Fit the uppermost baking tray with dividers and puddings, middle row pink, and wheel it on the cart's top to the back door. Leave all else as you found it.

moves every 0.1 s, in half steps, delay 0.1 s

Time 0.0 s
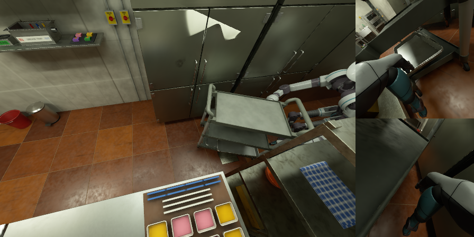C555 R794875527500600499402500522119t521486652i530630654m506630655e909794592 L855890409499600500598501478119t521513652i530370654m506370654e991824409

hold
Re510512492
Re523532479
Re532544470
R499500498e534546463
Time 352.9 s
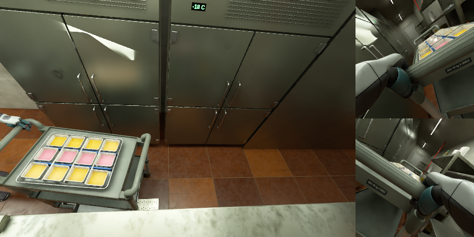C549 R221772346549587502587451501000t516556648i530558653m506579650e065777312 L224771427538592506407538496000t521449650i530437654m505446650e075769465

B552493502
B545494501
B537495501
B529496501
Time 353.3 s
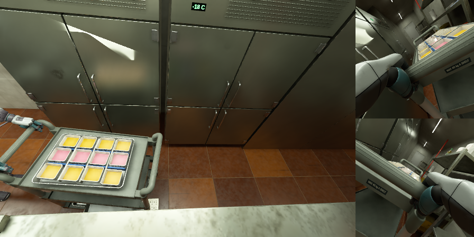C549 R244772345548588503588452502000t516556648i530559653m506579650e090777310 L245771426537593506407538496000t521449650i530437654m505446650e098769463

B520497501
B510499500
hold
hold
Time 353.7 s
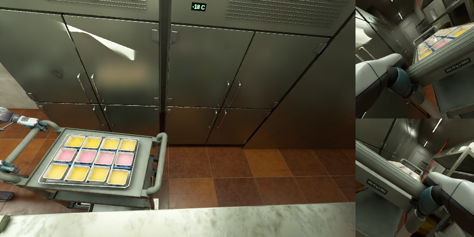C549 R252772344547588503588453502000t516556647i530559653m506579650e100777309 L253771426537593506407538495000t521449650i530437654m505446650e107769463

hold
hold
hold
hold
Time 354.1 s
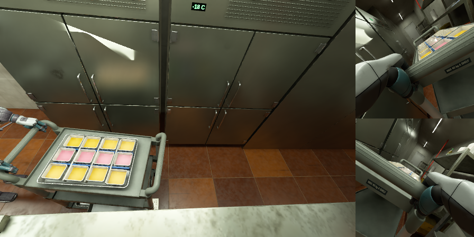C549 R250772345548588503588452502000t516556647i530559653m506579650e098777309 L251771426538592506408538496000t521449650i530437654m505446650e106769463

hold
hold
hold
R496496502500500500500 L496496502500500500500 B501500500
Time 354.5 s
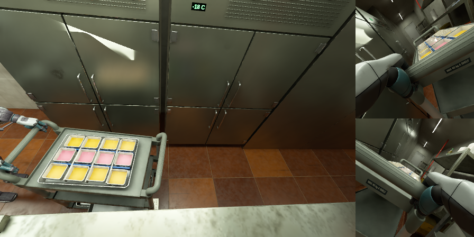C549 R251772345548588503588452502000t516556647i530559653m506579650e099777309 L252771426538592506408538496000t521449650i530437654m505446650e106769463

B506500500
B514499501
B524498502
B534497503
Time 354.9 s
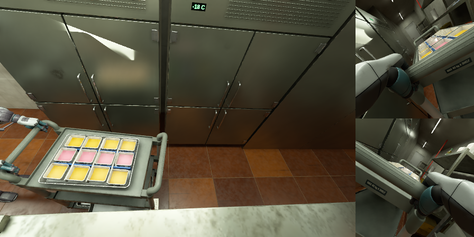C549 R253772345549587503587451501000t516556647i530559653m506579650e101777310 L254771426538592507408539495000t521449650i530438654m506447649e109769462

B544497503
B551496504
B557496504
B561495505
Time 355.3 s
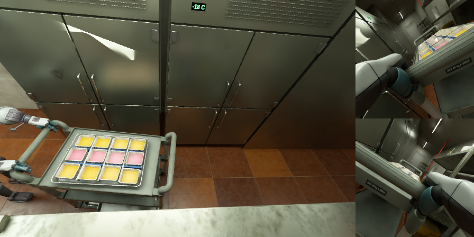C549 R274772346549587504587451502000t516556647i530559653m506579650e119777310 L275771428538592507408538494000t521449650i530438654m506447649e126769462

B564495505
L494496501 B567495506
B568495506
B567495505
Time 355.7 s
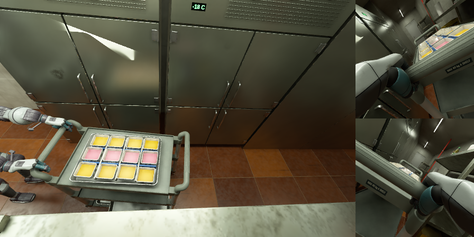C549 R299772349549587504587451503000t516556647i530559653m506579650e148777310 L299771430537593508408538493000t521449650i530438654m506446649e154769462

B565495505
B562496505
B557496504
B550496504
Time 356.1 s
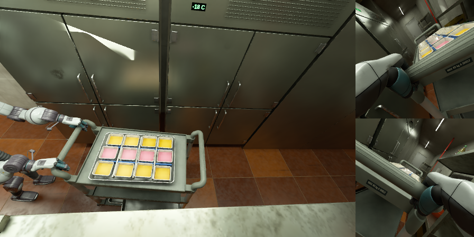C549 R332772352549587505587451504000t516556647i530559653m506579650e178777312 L332771434536593508407537491000t521449650i530438654m505446650e182768463

B543497504
B535498503
B526498502
B516498502
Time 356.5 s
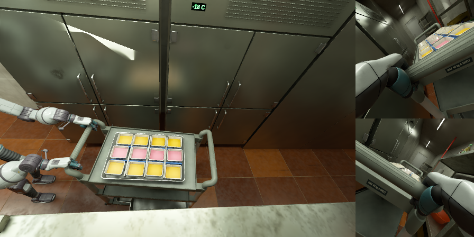C549 R349772354549587505587451504000t516556647i530559653m506579650e198777313 L348771435536593509407536491000t521449649i530437654m505446650e201768464

B507499501
B503500500
B505500500
B511500500
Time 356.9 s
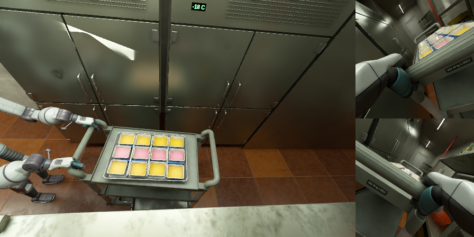C549 R353772355549587505587451504000t516556647i530559653m506579650e203778313 L352771436535593509407536491000t521449649i530437654m505446650e206768464

B516499500
B521499500
B526499500
B531498500
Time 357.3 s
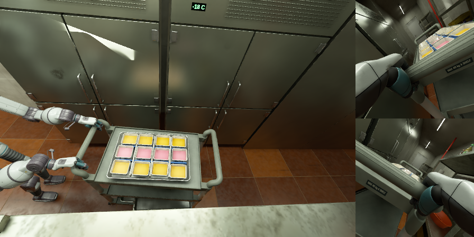C549 R358772355550587505586450504000t516556648i530559653m506579650e208778313 L357771437537593509408537491000t521449649i530437654m505446650e211769465

B534498500
R506494499 B538498500
B542497500
B545497500
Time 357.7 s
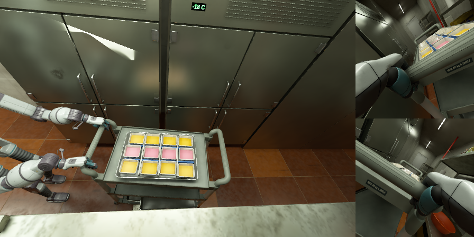C549 R376772357550587505587450505000t516556648i530559653m506579650e223778314 L374771438537593508408537490000t521449650i530438654m505446650e225768466

B549497500
B553497499
B556497499
B559497500
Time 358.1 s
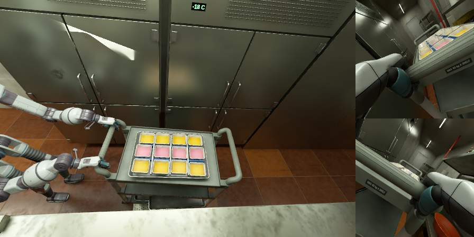C549 R395772358549587505587450505000t516556647i530559653m506579650e245778315 L393771439537593508408538490000t521449650i530438654m505446650e246769467

B562496500
B564496500
B567496500
B569497500
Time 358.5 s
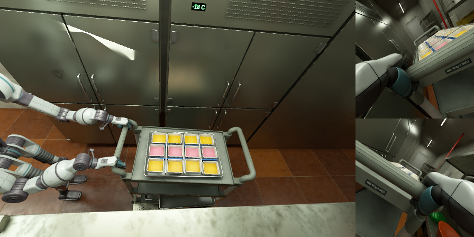C549 R422771359549587505587451505000t516557647i530559653m506579650e272777316 L419770440538592508408538490000t521449650i529438654m505446650e272769468

B571496500
B572496500
B573496500
B574496500
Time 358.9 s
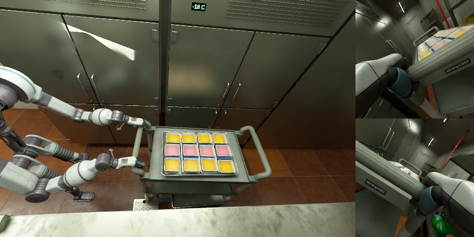C549 R458772360548588506587452506000t516557647i530559653m506579650e304777317 L454770442538592508408538490000t521449650i529438654m506447649e303769469

B574496500
B574496500
B575496500
B575496500
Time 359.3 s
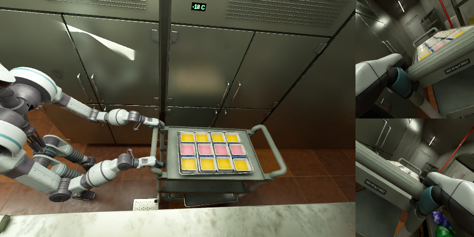C549 R491772362547588506588452506000t516557647i530559653m506579650e337777318 L486770444538592508409539490000t521450650i529439654m506447649e334769471

B574496500
B573496500
B572496500
B570496499
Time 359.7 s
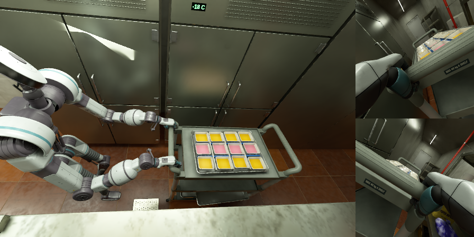C549 R520772364547588506588452507000t516557647i530559654m506579650e370777320 L514771446539592508409540490000t521450650i529439654m506447649e366770473

B568496499
B566496499
B564496500
B562496500
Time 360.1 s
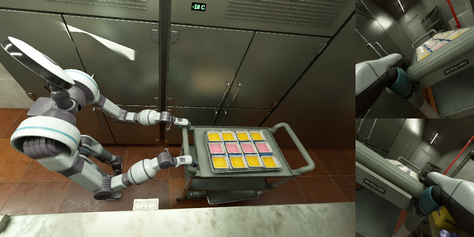C549 R554772367547588505588453507000t516558647i530559654m506579650e401776322 L548771448540591507409540490000t521451650i529440653m506447649e395770475

B559496500
B556497499
B552497499
B548497500
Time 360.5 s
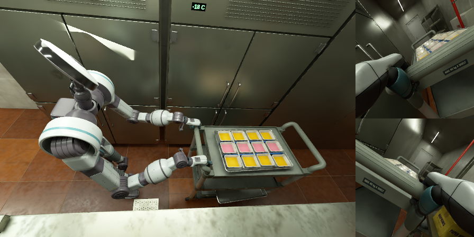C549 R577772368547588505588453507000t516558647i530560654m506579650e427776324 L570771449540591507409541490000t521451650i529440653m506447649e421770477

B545497500
B541498500
B537498500
B533498500
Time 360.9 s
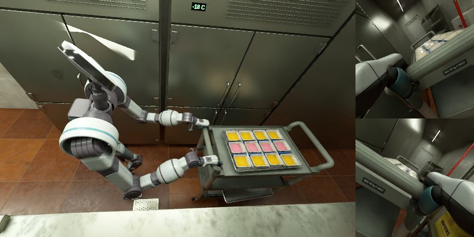C549 R597772369546589504588453507000t516558647i530560654m506579650e448776325 L590771450541591507409541491000t520451650i529441653m506447649e441770478

B529498500
B524499500
B520499500
B515499500
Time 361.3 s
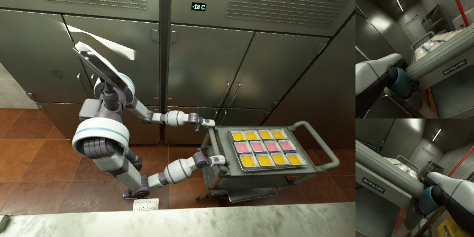C549 R610772370546589504588454507000t516558647i530560654m506579650e461776325 L603771450541591508410542491000t520451650i529441653m506447649e453770478

B510499500
B506500500
hold
B504500500
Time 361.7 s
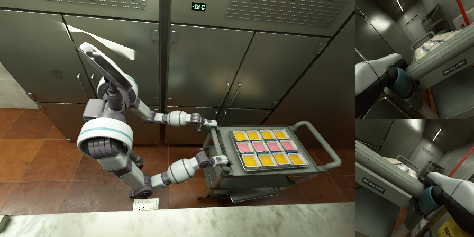C549 R615772370546589505588454507000t516558647i530560654m506579650e466776325 L608772451541591508410542491000t520451650i529441653m506447649e458770479

B508499500
B513499500
B518499500
B523499500
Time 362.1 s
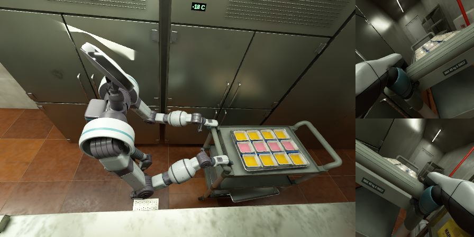C549 R618772370547588504588453507000t516558647i530560654m506579650e468776325 L611771451542590508410543491000t520451650i529441653m506447649e460771479

B528499500
B532498500
B535498500
B539498500
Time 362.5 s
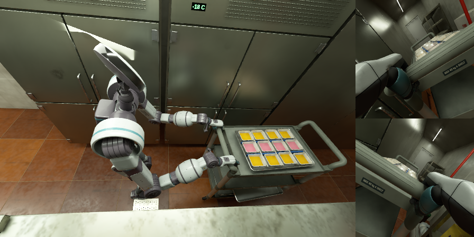C549 R631772371546589505588453507000t516558647i530560654m506579650e480776326 L624771451542590508410543491000t520451650i529441653m506447649e472770479

B543498500
B547497500
B551497501
B554497501
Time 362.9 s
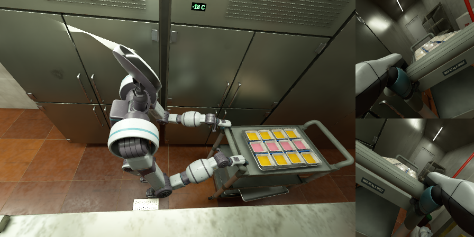C549 R650772372546589505588454507000t516559647i530560654m506579650e499776327 L643771452542590508410543491000t521452650i529441653m506447649e490771480

B557497500
B560497500
B563497500
B565497501
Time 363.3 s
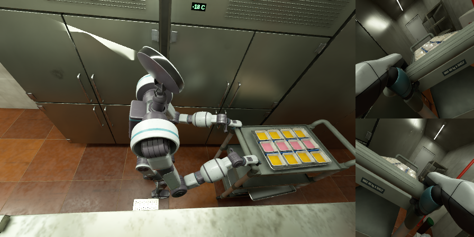C549 R673772373546589505589454508000t516559647i530560654m506579650e524776328 L665772453543590508410543491000t521452650i529441653m506447649e515771482

B567496501
B569496500
B571496500
B573496500
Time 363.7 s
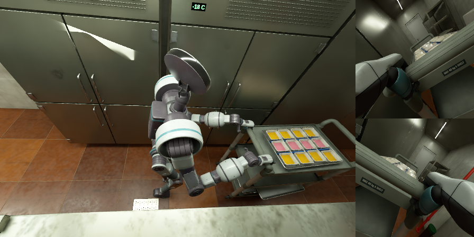C549 R706772376545589505589454508000t516559647i530560654m506579650e554776330 L698772456543590508410543491000t520452650i529442653m506447649e543771483

Lt506466484i499523487m501502498 B574496500
Lt504472489i500518491m501500500 B574496500
Lt503479492i500513493m500498501 B574496500
Lt502486495i501508496m499496502 B575496500
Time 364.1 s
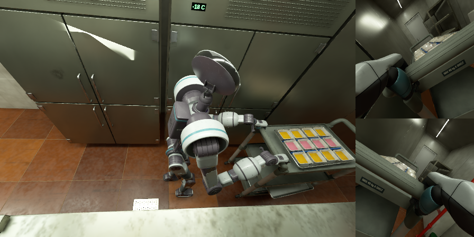C549 R739772379545589504589455508000t516559647i530560654m506579650e587776333 L730772459543590508410544491000t520453650i529441653m506447649e575771486

Lt501493498i500503499m498494503 B575496500
Lt500499501i497495502m498492504 B574495500
Lt501501502i499493503m499493504 B573495500
Lt502492500i500497501m500497501 B573496500
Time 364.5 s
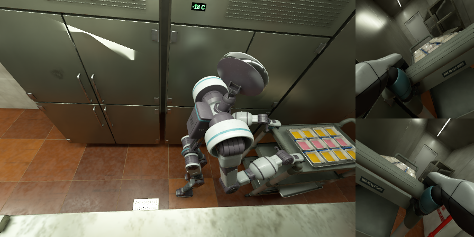C549 R771772381545589504589455508000t516559647i530560654m506579650e619776335 L763771461543590508410544491001t518462651i531442653m504440653e608770488

Lt505471492i499511495m501505497 B572496500
Lt508453482i498523487m502512493 B570496500
Lt508451480i498522487m502512493 B568497501
Lt507461484i499515491m501506496 B566497501
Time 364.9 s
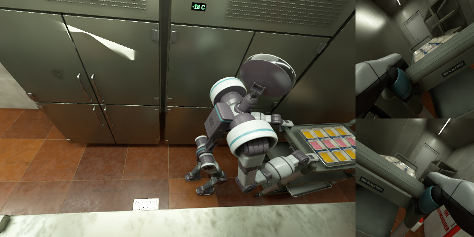C549 R803772383545589504589455508000t516559647i530561654m506580650e651776337 L794771463543590508411544491000t518457650i529448650m505445650e639771490

Lt507469488i500510494m501502499 B563497501
Lt506475492i501506497m501500501 B561497500
Lt504482495i502502499m500498502 B558497500
Lt503489498i502498501m500496502 B555497501
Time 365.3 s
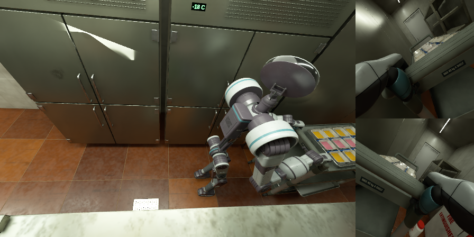C549 R827772384545589505589455508000t516559647i530561654m506580650e679776338 L818771464543590508410543490000t518456650i529446650m505445650e668771491

Lt502496500i499492503m500495502 B552497501
Lt501501501i500490504m500494502 B549497501
Lt502493500i500496502m500498501 B545498500
Lt504472492i499511495m501505497 B541498500
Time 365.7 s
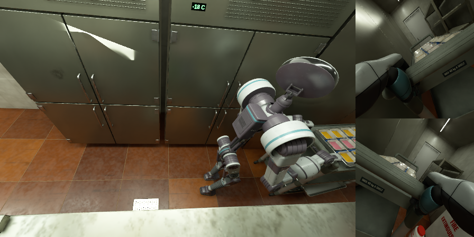C549 R852772386545589505589455508000t516559647i530560654m506580650e702776340 L844771466542590509410543490006t519465651i531438654m505438653e691770493

Lt506455483i498524488m501512494 B536498501
Lt507453481i497522488m501512494 B532498501
Lt506463485i498516491m501507497 B528499500
Lt505470488i501513493m501502499 B524499500
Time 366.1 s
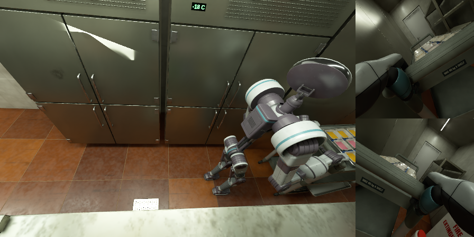C549 R868772387545589505589455508000t516559647i530561654m506579650e719776341 L859772467542590509410543490000t519455650i529445651m505446650e707771493

Lt504477492i501508496m501500500 B520499500
Lt503484495i503504498m500498501 B515499500
Lt502491497i503499500m500496501 B510499500
Lt501498500i500493502m500495502 B506500500
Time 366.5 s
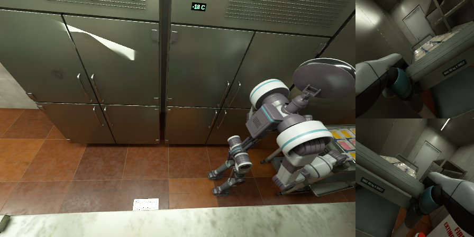C549 R876772387545589505589455508000t516559647i530561654m506579650e727776342 L868772468542590509410543490000t519456650i532445651m506444651e716771494

Lt500502502i500491504m500494503
Lt501494500i500497501m500498501 B504500500
Lt503473492i498512495m500505497 B510499500
Lt506455482i497524487m501511493 B517499500
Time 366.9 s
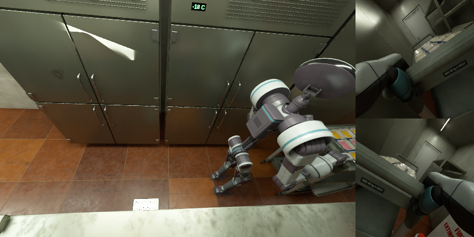C549 R876772388545589505589455508000t516559647i530560654m506579650e729776342 L869771468542590509410543490007t519465652i532437654m506438654e719770494

Lt507454481i497522488m501511494 B523498500
Lt506462484i499515491m501506497 B528498500
Lt506469488i500511494m501502499 B533498500
Lt505477492i501507496m501500500 B538498500
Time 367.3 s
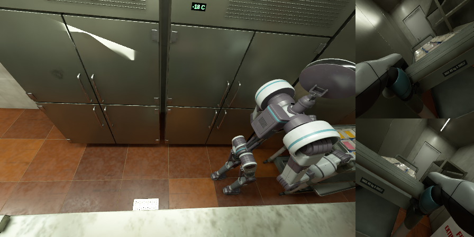C549 R888772388546589505588454508000t516559647i530560654m506579650e737776342 L880771469543590509411544490000t518456650i529446651m505446650e727771495

Lt504483495i502503498m501498501 B543497500
Lt502490498i502498501m500496502 B547497500
Lt501498500i500492503m500495502 B551497499
Lt501502502i500491504m499495503 B555497499
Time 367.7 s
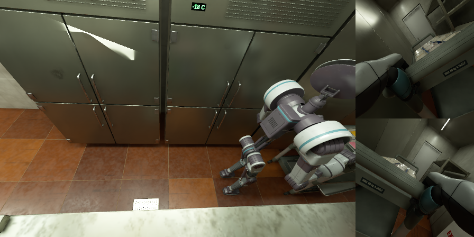C549 R906772390546589505588454508000t516559647i530560654m506579650e755777344 L899771471542590509410543490000t519457650i531444651m506442652e746771496

Lt502494500i500497502m500498502 B559496500
Lt504473492i498512495m501505497 B562496500
Lt507456482i498524487m501511493 B565496500
Lt507456481i498523487m501511493 B568496500
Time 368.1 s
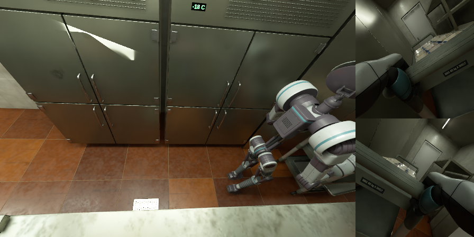C549 R932772392546589504588454507000t516559647i530560654m506579650e780777346 L925771472542590508410543490000t519457650i531445651m506442652e772770498

Lt507464484i499517490m501507496 B570496500
Lt506471489i501513494m501503499 B571496500
Lt505478492i502508496m501501500 B572496500
Lt504485495i503504498m500499500 B573496500
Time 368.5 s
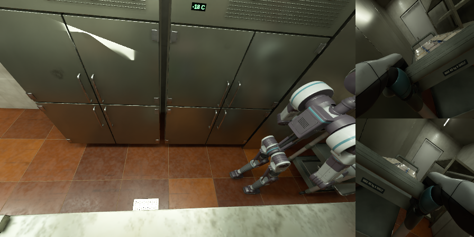C549 R963772393546589504588454507000t516559647i530560654m506579650e811777348 L957772474542591509410542490000t517454650i527444652m505444651e802770500

Lt503492498i503499500m500497501 B574496500
Lt501499500i499493503m500496502 B574496500
Lt500504502i500491504m500495503 B573496500
Lm500497502 B571496500
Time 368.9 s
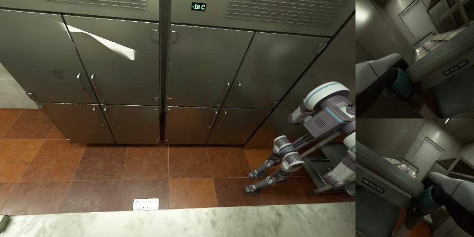C549 R995772395546588505588453507000t516559647i530560654m506579650e843777349 L989772475541591509410542490000t520457650i532441653m506440653e835770501

Lt502485496i499506497m500503499 B570496501
Lt504466488i497520490m501509495 B568496501
Lt506456481i497526486m502513493 B566496500
Lt505465484i499519489m501509495 B563496500
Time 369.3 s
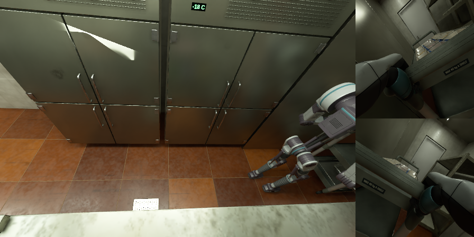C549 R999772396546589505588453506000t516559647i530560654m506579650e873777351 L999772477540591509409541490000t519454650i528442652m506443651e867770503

Lt505472488i503515492m500505497 B560496500
Lt503480492i502510495m498503499 B556497500
Lt503487495i503506497m500499500 B552497500
Lt502494498i504501500m499497501 B548497500
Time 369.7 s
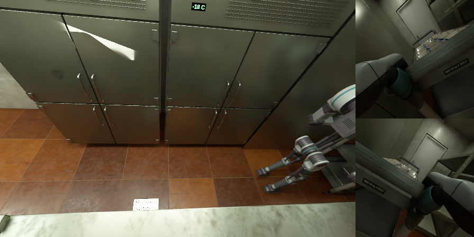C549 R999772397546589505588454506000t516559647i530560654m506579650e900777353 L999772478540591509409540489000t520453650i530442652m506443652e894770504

Lt500502500i500495502m500495502 B544498500
Lt499506502i500493503m500495503 B539498501
Lm500497502 B534498501
Lt500487496i499506497m500503498 B529498500
